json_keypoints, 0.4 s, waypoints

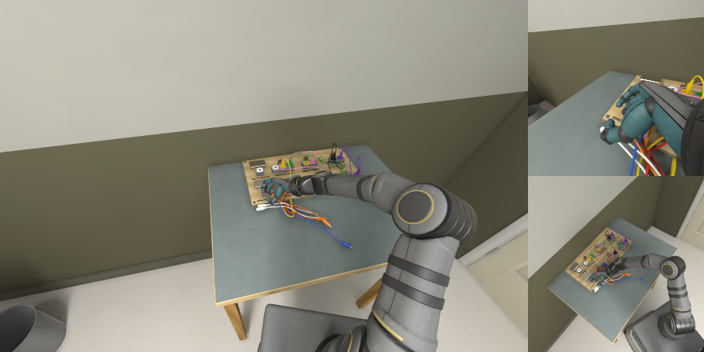R 494 240 63, -38 64 -67, 86 51 0, 16, tips 14 19 91, 14 60 92, 5 36 62. Base. Camera 20 171 655, 69 10 -71, 15 -99 0
{"arm": {"points": [539.6, 163.1, 143.6, 478.4, 230.5, 63.4, 509.7, 249.1, 63.3], "thumb": [14.2, 19.1, 90.7], "index": [13.9, 59.7, 91.7], "middle": [5.5, 36.3, 62.0]}, "base": [0.0, 0.0, 0.000]}

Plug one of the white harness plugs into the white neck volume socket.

{"arm": {"points": [529.8, 167.5, 147.9, 466.4, 225.3, 60.9, 505.7, 248.5, 59.7], "thumb": [11.2, 10.1, 90.6], "index": [12.9, 68.7, 91.7], "middle": [5.5, 36.3, 62.1]}, "base": [0.0, 0.1, 0.000]}
